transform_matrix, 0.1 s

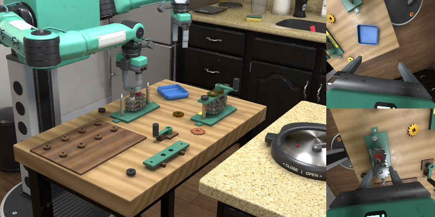R 467 -14 107, 0 1 -100, 100 -1 0, 49. L 436 330 203, 1 -1 -100, -82 58 -2, 110. Base. Camera 1488 -1197 699, -55 74 -40, 80 60 1
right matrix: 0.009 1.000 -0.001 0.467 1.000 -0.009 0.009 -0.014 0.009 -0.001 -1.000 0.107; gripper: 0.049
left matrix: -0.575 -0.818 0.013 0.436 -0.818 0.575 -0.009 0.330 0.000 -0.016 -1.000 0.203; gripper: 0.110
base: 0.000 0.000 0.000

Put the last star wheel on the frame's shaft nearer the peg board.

right matrix: 0.009 1.000 0.000 0.466 1.000 -0.009 0.009 -0.014 0.009 0.000 -1.000 0.096; gripper: 0.041
